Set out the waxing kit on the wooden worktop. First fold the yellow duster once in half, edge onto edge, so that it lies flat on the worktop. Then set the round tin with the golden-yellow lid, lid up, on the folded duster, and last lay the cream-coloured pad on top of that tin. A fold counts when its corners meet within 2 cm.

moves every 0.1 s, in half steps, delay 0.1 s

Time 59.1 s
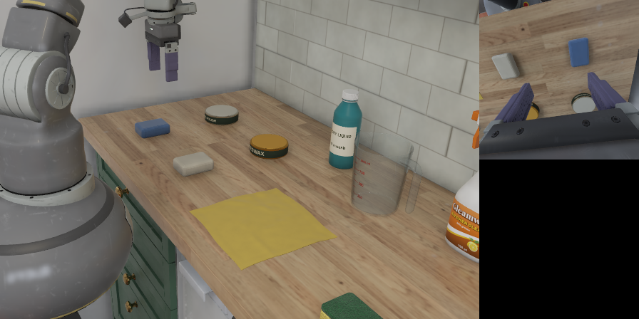C526 R453602576500600500448500585094e437496507

hold
R505502485
R514508462
R528516426
R541524390
R553530361500502500500
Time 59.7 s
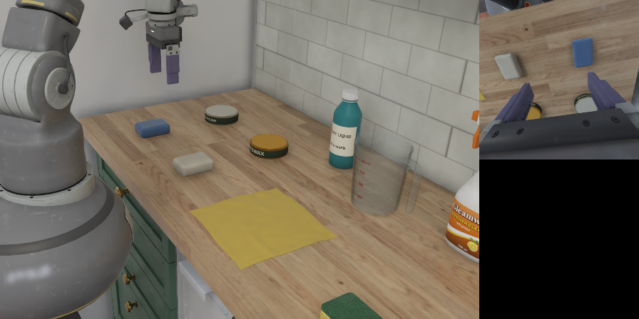C526 R455603571500600500448500585094e438495505

R559534344
R560534337
R562536334
R562536334
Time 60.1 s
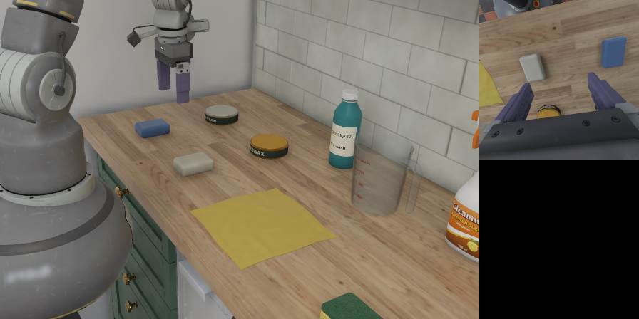C526 R465609546500600501448499586094e441488491

R563536333498502501491
R563536332
R563536332498502501478
R563538332
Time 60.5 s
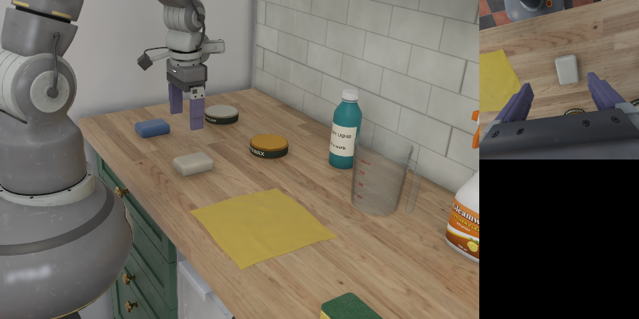C526 R475614521500600501449499586080e446486482

R563538332499502498487
R563538333
R563536333499502498487
R563536333
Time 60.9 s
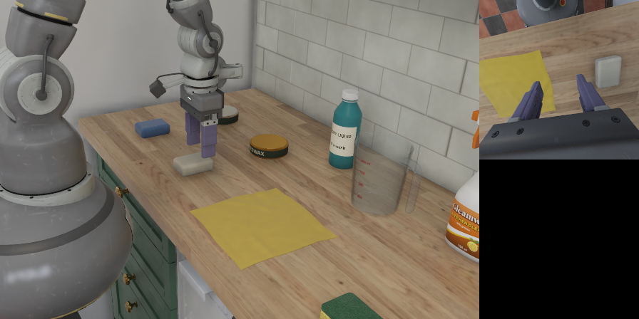C526 R484620496500600501450499586049e454486472

R563536332498502501487
R563540333
R562544334
R560550346
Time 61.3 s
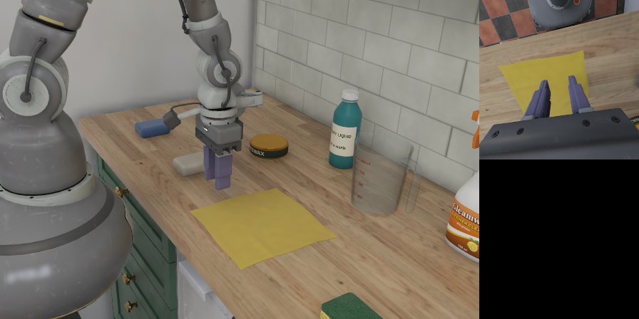C526 R493625473499600501450499587033e462488463

R554556359
R546556381
R537552407
R525538436
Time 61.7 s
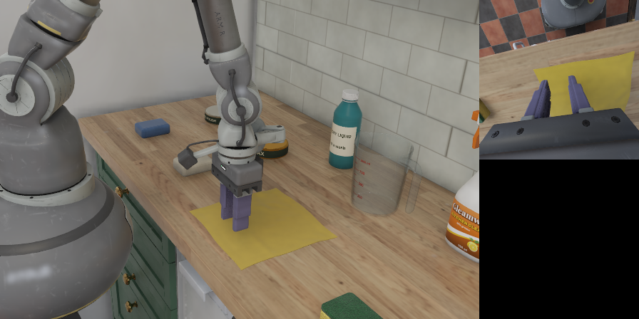C526 R502634449499600501451499587033e474497447

hold
hold
R502502495
hold
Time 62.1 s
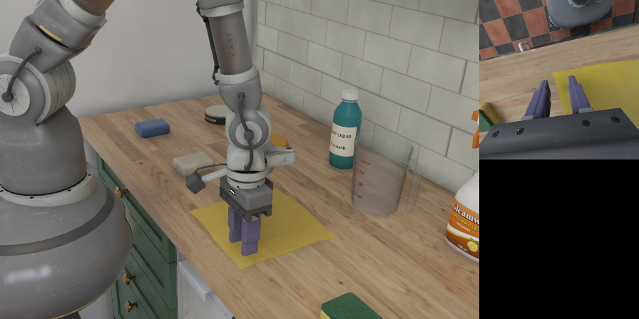C526 R504638443500600500451499587033e477499444

hold
R500504500
R498524501
R498546501
R497558499
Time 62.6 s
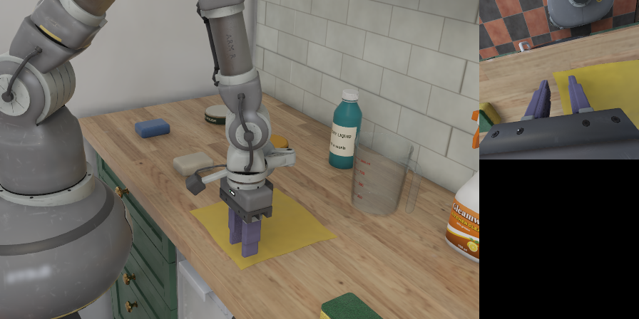C526 R504640443500600500451500587033e479501444

R498554501500500500491
R497538503
R494520507499500498483
R495506509
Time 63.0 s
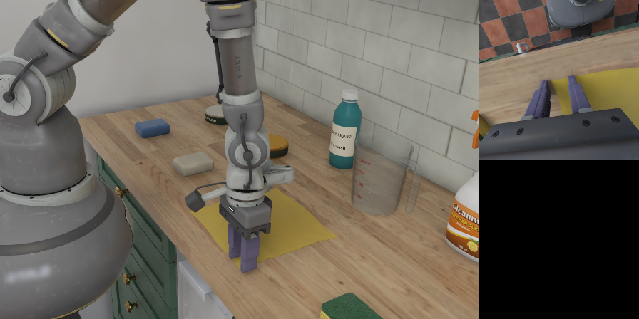C526 R504647443499600500451500587033e484506444

R494504511499502498467
R494504511
R493504509
R495504509500500500500
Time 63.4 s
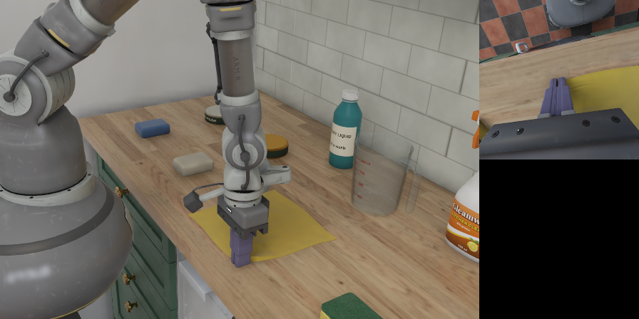C526 R503647445500600500451500587003e484506446

hold
hold
hold
hold
R495482509
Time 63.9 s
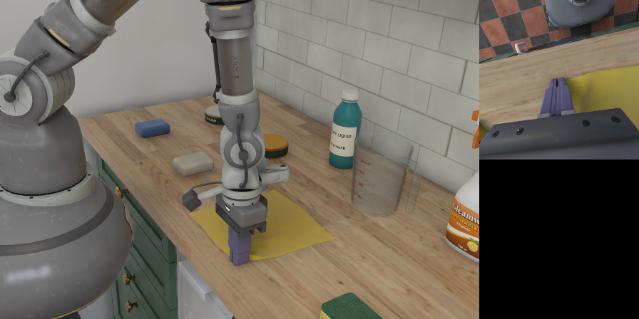C526 R503647445500600500451500587003e484506446

R491460515
R485436526
R476424536
R467418552
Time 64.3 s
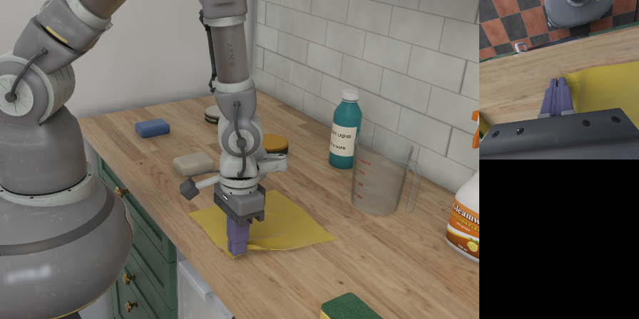C526 R501642448500600500451500587002e481502447

R458420571
R450430588
R441448598
R437482604
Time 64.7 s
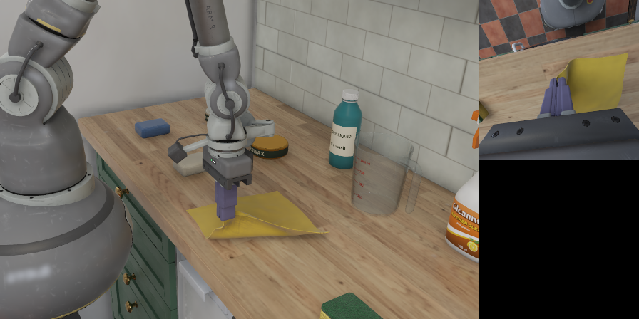C526 R495630458501600500451501587003e469492454

R437514604
R442540595
R450556583
R460558566
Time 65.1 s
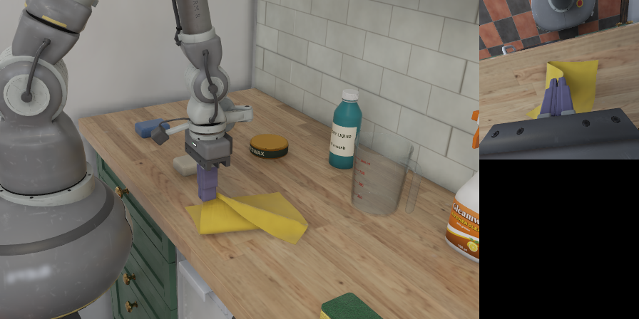C526 R486631474500600500451501587002e464490466

R470554549
R482538531
hold
hold
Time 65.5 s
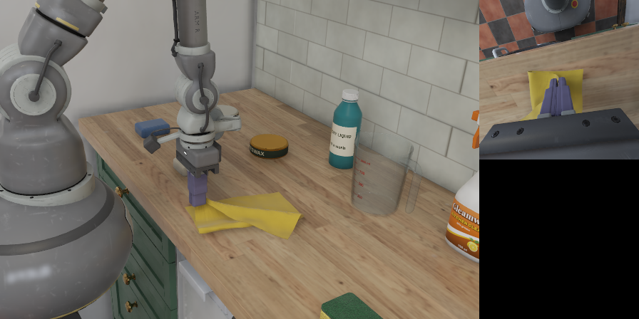C526 R481640482500600500451500587003e470497477

hold
hold
hold
hold
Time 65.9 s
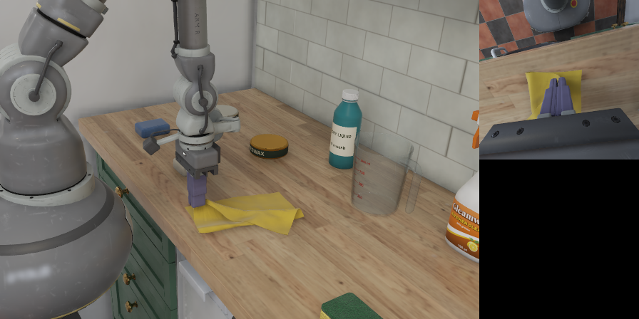C526 R481640482500600500451500587003e470497477

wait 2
R491510510500510500500
R482520520500520500500
R474530530500528500500
R474532532500530500514
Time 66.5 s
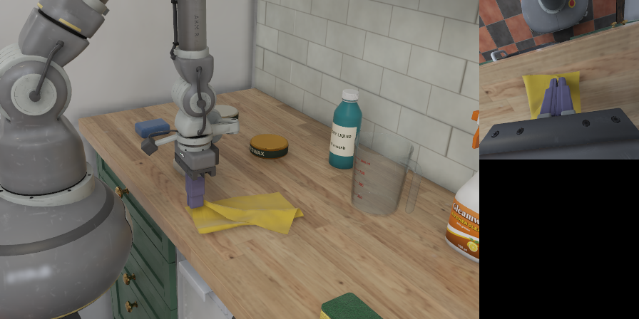C526 R479642484500600500458500591002e471499480

R479524524500522500500
hold
hold
R497500503
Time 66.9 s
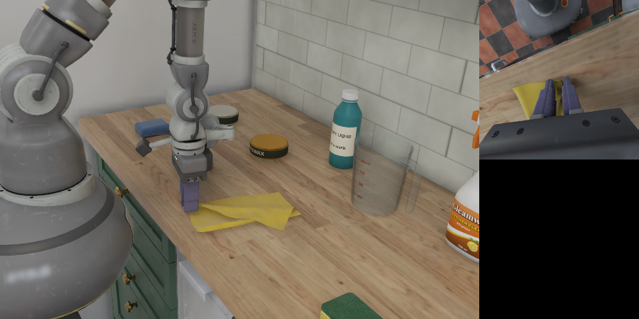C526 R477645487500600500467500594016e473502484

R496500510
R493500520
R491502525
R490504528
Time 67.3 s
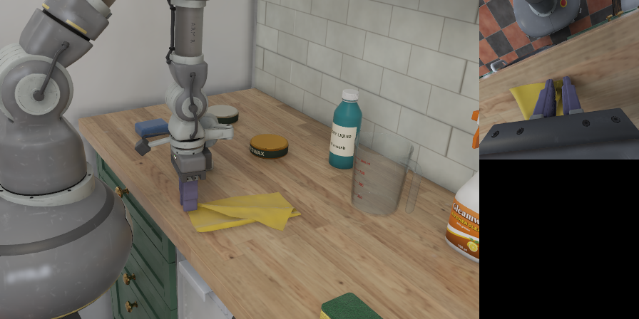C526 R476645489500600500467500594017e472502485

R491510525
R491514521
R495512513
R497504508
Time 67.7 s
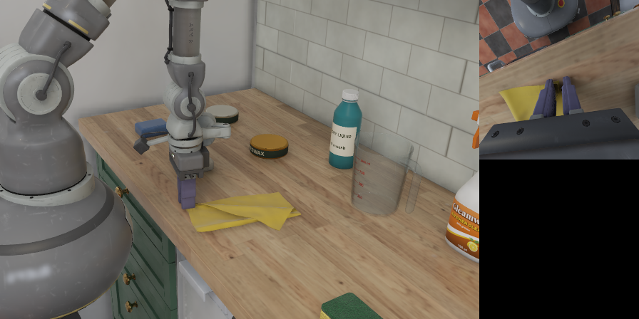C526 R475647493500600500467500594017e472504490

R499478503
R506454500500502500503
R529438486500508500500
R558436472500518500507
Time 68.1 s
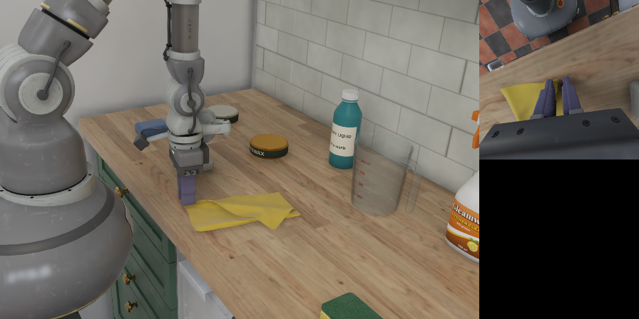C526 R476642493500600500467500595016e467499488

R594452455500528500500
R624472443500536500511
R640486436500542500500
R647494431500544500503
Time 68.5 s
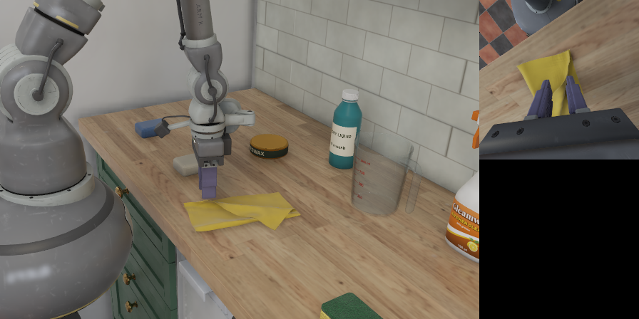C526 R489636487500600500481500598027e467496481

R645496432500544500500
R637498433500540500500
R615498444499534498500
R588498457499526498500
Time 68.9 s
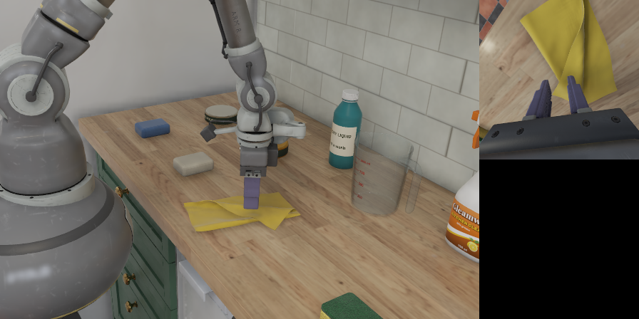C526 R513636476499600500506500600030e477501472

R554498473499516498500
R529498486499508498503
hold
hold
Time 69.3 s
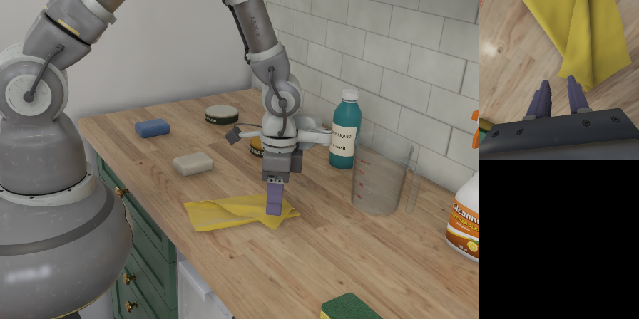C526 R520636472500600500513500599030e479503471

hold
R498500501500500500503
hold
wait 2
R498516505506500500500
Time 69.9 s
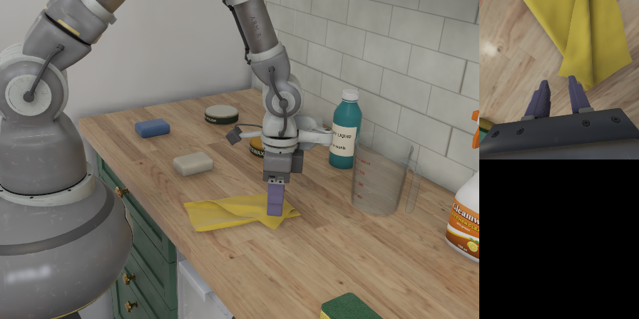C526 R520636472500600500513500599033e479503471

R493534509510498498500
R492550512516498498500
R490556513516498498500
R491550510514498498500
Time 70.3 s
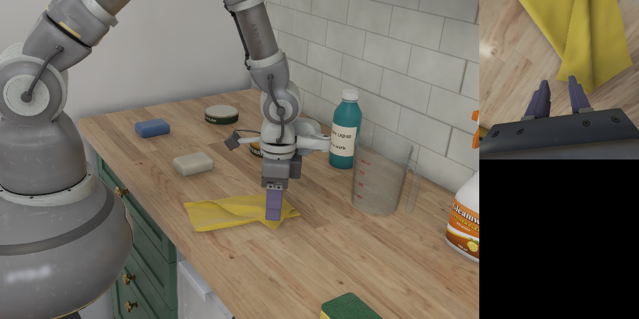C526 R520640473500600504512496599033e482505468

R494540507510498498491
R499526507
R499512509502500499483
R500506511
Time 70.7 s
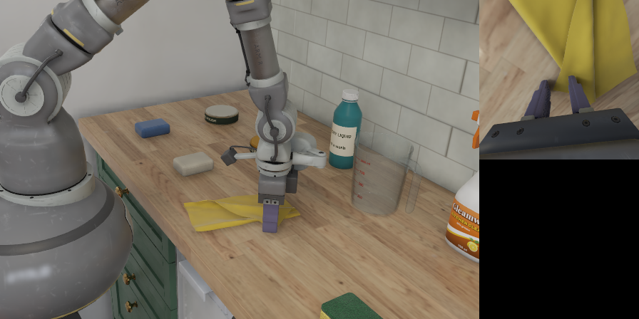C526 R519647475501599510511490599032e487510462

R501502513500500500492
R502502514500500500492
R501502513500500500495
R500502511
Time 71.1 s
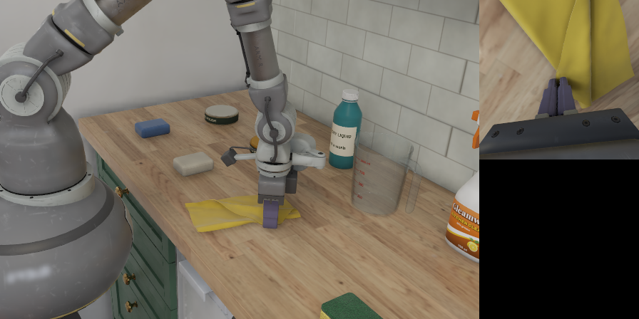C526 R519647477501599510511490599007e488510464

hold
hold
hold
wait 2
R500478494496500502510
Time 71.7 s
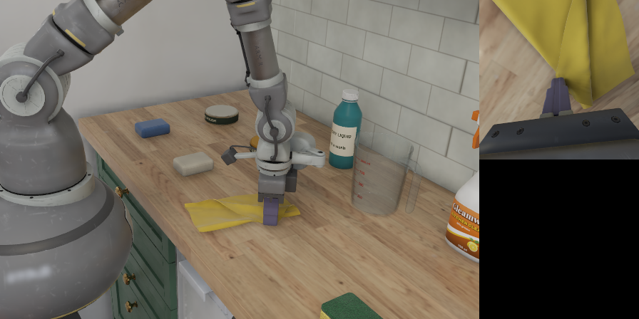C526 R519647478501599510511490599000e488510465

R499454487492500501532
R498436475486500502500
R496434469481500501500
R496452474
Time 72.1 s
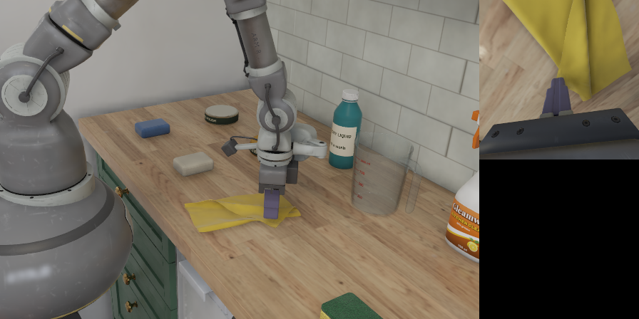C526 R518640475501600504511495599017e482505469

R498472484
hold
hold
R500498500498500501500
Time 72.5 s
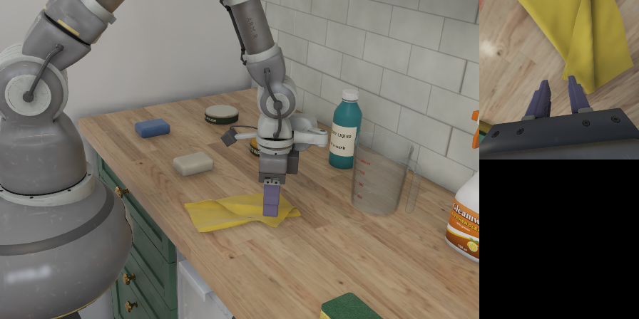C526 R518636473500600501511499599032e479503471

hold
hold
hold
R500516504502498499500
